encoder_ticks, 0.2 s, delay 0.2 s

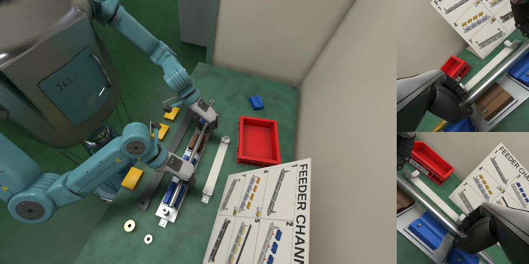R joints 41 18 -41 104 12 -90 43, 533 -113 68, 0 0 -100, 100 1 0, 9, tips 16 36 124, 21 59 125, 4 60 125. L joints 45 18 -48 102 14 -89 49, 533 94 67, 0 0 -100, -100 0 0, 8, tips 15 -35 124, 21 -58 125, 4 -58 125. Torso joints 313. Base. Camera 637 -288 634, -17 53 -83, 94 35 3
2518,2252,1577,3229,2181,1029,2537,9,16,36,124,21,59,125,4,60,125,2564,2254,1505,3208,2202,1033,2602,8,15,-35,124,21,-58,125,4,-58,125,313,0,0,2048

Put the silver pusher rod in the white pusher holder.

2596,2228,1606,2996,2224,1173,2451,0,16,45,121,20,52,123,4,56,124,2660,2140,1503,2915,2199,1171,2550,0,16,-43,121,21,-53,123,4,-54,123,313,0,0,2048
